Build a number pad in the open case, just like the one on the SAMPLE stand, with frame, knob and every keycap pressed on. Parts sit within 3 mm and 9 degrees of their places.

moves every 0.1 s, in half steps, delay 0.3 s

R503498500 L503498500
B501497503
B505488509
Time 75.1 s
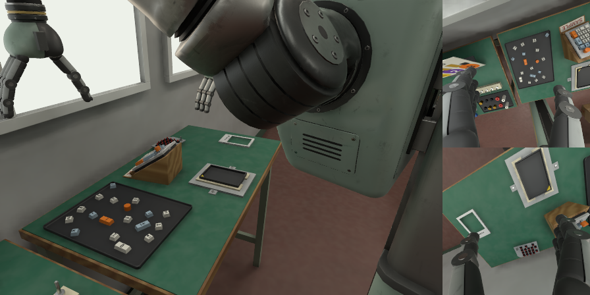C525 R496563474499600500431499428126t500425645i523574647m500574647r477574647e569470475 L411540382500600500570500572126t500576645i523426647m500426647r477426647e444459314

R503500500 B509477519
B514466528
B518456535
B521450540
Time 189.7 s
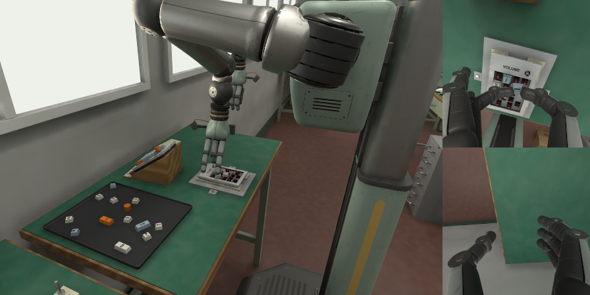C525 R517579534500600500461500408072t500455645i523544647m500544647r477544647e582490562 L499608450498600491529509595009t500516630i523418644m500489631r477418644e465496404

hold
hold
L504510498
L502520499500502500500
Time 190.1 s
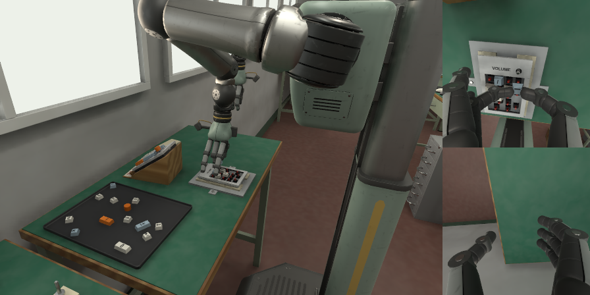C525 R517579533500600500461500408072t500455645i523544647m500544647r477544647e582490562 L500610451497600492539508592009t500516630i523418644m500489631r477418644e466497408

L502520499
L502514499t500497498i500501500m500505497r500501500
L501508497t500499499m500502499
L501504497t500501500i500499500m500499500r500499500
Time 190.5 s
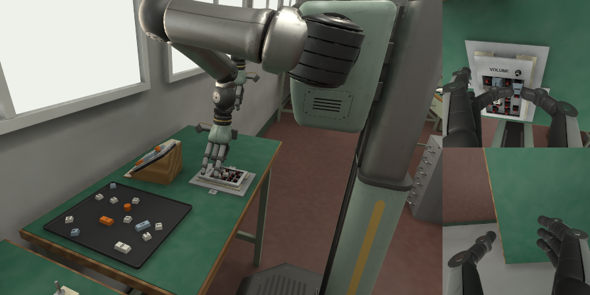C525 R517579534500600500461500408072t500455645i523544647m500544647r477544647e582490562 L501613452497600492539508592009t500516630i523418644m500489631r477418644e466499409

Li500499500r500499500
Lt500502500m500498500
hold
L501498497t500504500m500496500
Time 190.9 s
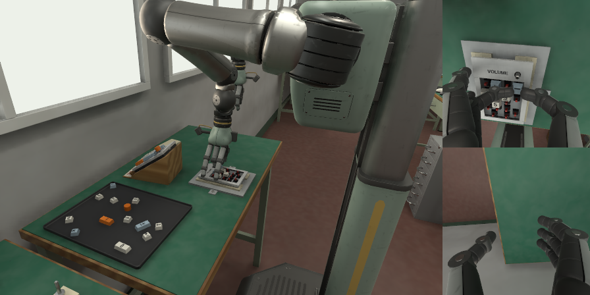C525 R517579534500600500461500408072t500455645i523544647m500544647r477544647e582490562 L501614452497600492539508592009t500516629i523418644m500489631r477418644e466501409

L501490497t500502500i500495497m500496500r500495497
L501482497t500496500i500479485m500502500r500479485
L500482496504500498500t500493500m500505500
L500486496506500499500
L498492496t500495500m500505500
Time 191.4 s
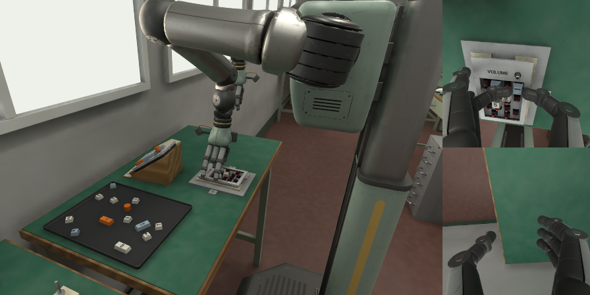C525 R517579534500600500461500408072t500455645i523544647m500544647r477544647e582490562 L501614452497600492539508592015t500519629i523418644m500485631r477418644e466500409

L501496497502500499500t500496500m500505500
Lt500496500m500505500
Lt500496500m500504500
L501500497t500495499m500503500
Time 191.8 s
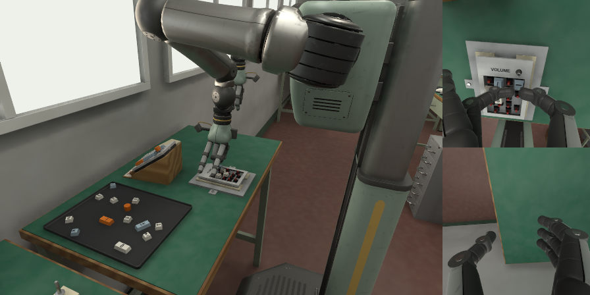C525 R517579533500600500461500408072t500455645i523544647m500544647r477544647e582490562 L500611451498600495539506592005t500512629i523398630m500490631r477398630e465499406

L502504499t500499498i500501501m500503498r500501501
L502510499t500498498i500505504m500505497r500504503
L502514499i500506505r500505505
L502514499i500506505m500504498r500506505
